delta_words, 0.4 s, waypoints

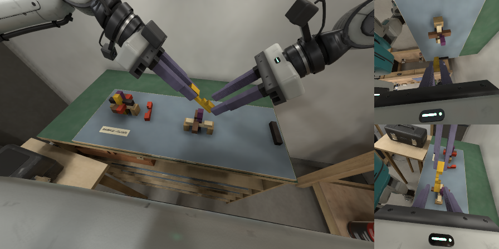R 83 241 254, -70 71 11, 16 -1 99, 45. L 11 211 267, 70 71 -10, 15 -1 99, 19. Base. Head 9 53. Camera 436, 0 80 60, 100 0 0

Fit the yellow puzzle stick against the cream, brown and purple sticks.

R right 78 down 8 near 36 tipaway 0 L right 11 down 3 tipnear 2 ccw 18 tipleft 9 close 19 B500500500
